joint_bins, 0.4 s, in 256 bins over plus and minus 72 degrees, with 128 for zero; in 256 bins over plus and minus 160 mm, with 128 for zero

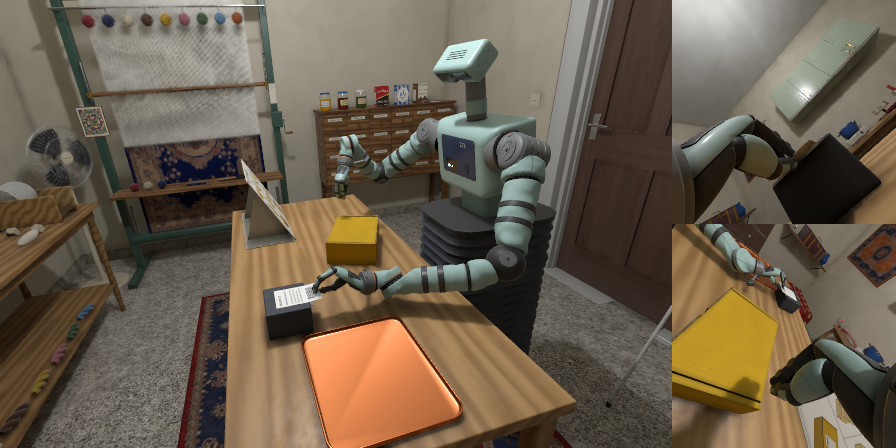R joints 35 43 -6 122 98 -112 36, 464 -199 163, 0 0 -100, 70 72 0, 0, tips 11 33 104, 18 40 105, 3 40 105. L joints 32 35 -32 77 -76 -38 137, 670 261 80, 91 -1 -42, -42 0 -91, 0, tips 13 -35 104, 18 -44 106, 3 -45 105. Torso joints 216. Base. Camera 788 1000 576, -22 -90 -39, -96 26 -6

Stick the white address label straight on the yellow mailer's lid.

128 128 128 128 128 128 128 0 128 128 128 128 128 128 128 128 128 124 133 134 146 149 131 103 0 128 128 128 128 128 128 128 128 128 128 128 128 128
